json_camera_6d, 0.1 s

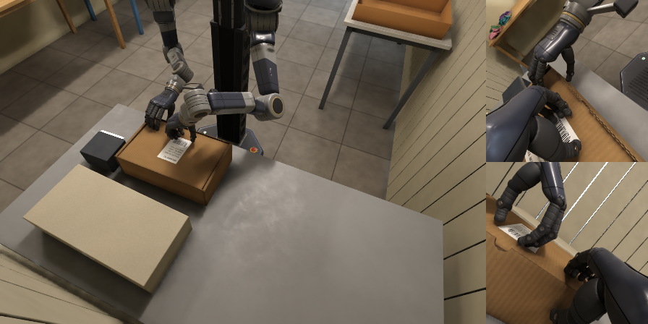R -315 -140 1043, -25 92 31, -28 24 -93, 60, tips 15 9 125, 21 84 125, 4 84 125, -12 85 121, -28 87 109. L -206 -95 980, 4 62 78, 82 43 -39, 42, tips 15 -19 124, 21 -74 125, 5 -79 126, -12 -75 122, -27 -77 109. Base. Camera 1642, 4 -59 -81
{"right": {"position": [-0.315, -0.140, 1.043], "rotation": [0.925, 0.324, -0.197, -0.282, 0.239, -0.929], "gripper": 0.060, "thumb": [0.015, 0.009, 0.125], "index": [0.021, 0.084, 0.125], "middle": [0.004, 0.084, 0.125], "ring": [-0.012, 0.085, 0.121], "little": [-0.028, 0.087, 0.109]}, "left": {"position": [-0.206, -0.095, 0.980], "rotation": [0.575, -0.654, 0.492, 0.817, 0.428, -0.386], "gripper": 0.042, "thumb": [0.015, -0.019, 0.124], "index": [0.021, -0.074, 0.125], "middle": [0.005, -0.079, 0.126], "ring": [-0.012, -0.075, 0.122], "little": [-0.027, -0.077, 0.109]}, "base": [0.000, 0.000, 0.000]}

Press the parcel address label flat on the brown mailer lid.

{"right": {"position": [-0.315, -0.137, 1.048], "rotation": [0.924, 0.326, -0.198, -0.288, 0.254, -0.923], "gripper": 0.045, "thumb": [0.015, 0.009, 0.124], "index": [0.021, 0.084, 0.125], "middle": [0.005, 0.077, 0.125], "ring": [-0.012, 0.085, 0.122], "little": [-0.028, 0.087, 0.109]}, "left": {"position": [-0.197, -0.089, 0.981], "rotation": [0.575, -0.659, 0.485, 0.816, 0.422, -0.395], "gripper": 0.041, "thumb": [0.015, -0.019, 0.124], "index": [0.021, -0.075, 0.125], "middle": [0.005, -0.077, 0.127], "ring": [-0.012, -0.075, 0.122], "little": [-0.027, -0.077, 0.109]}, "base": [0.000, 0.000, 0.000]}
